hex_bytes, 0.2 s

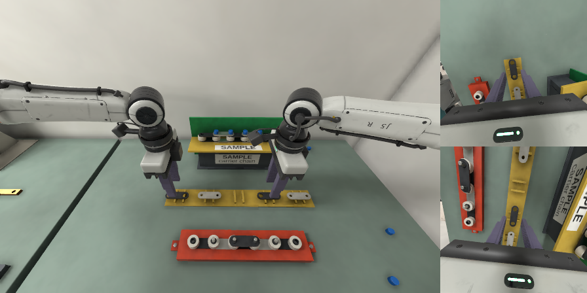R 155 413 275, 0 100 0, 1 0 100, 42. L -138 412 279, 0 100 0, 1 0 100, 42. Base. Camera 484, 0 68 74, 100 0 0

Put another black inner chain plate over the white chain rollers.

7F380088D800800800AC2800800800800800800AC1800800800
